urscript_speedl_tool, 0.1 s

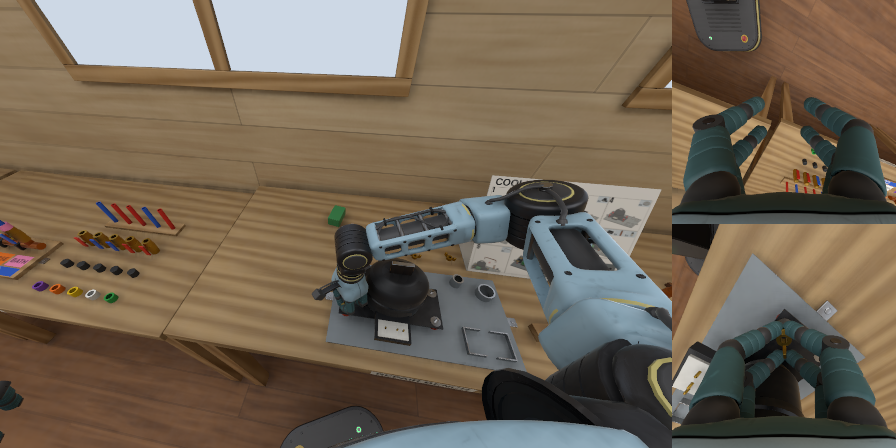R 31 554 262, 0 100 0, -52 0 85, 0, tips 19 -8 130, 19 6 131, -19 8 131, -19 -6 131. L -451 374 11, 0 100 0, -96 0 -29, 40, tips 18 28 131, 19 -28 131, -19 -28 131, -19 28 131. Base. Camera 625, 0 72 70, 100 0 0

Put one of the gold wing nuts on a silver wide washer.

speedl(in_tool([0.004, 0.000, 0.004, 0.00, 0.00, 0.00]), a=5) # right
rq_move(255) # right
set_thumb([0.000, 0.000, 0.000]) # right
set_index([0.000, 0.000, 0.000]) # right
set_middle([0.000, 0.000, 0.000]) # right
set_ring([0.000, 0.000, 0.000]) # right
speedl(in_tool([0.000, 0.000, 0.000, 0.00, 0.00, 0.00]), a=5) # left
rq_move(163) # left
set_thumb([0.000, 0.000, 0.000]) # left
set_index([0.000, 0.000, 0.000]) # left
set_middle([0.000, 0.000, 0.000]) # left
set_ring([0.000, 0.000, 0.000]) # left
set_base([0.000, 0.000, 0.00])
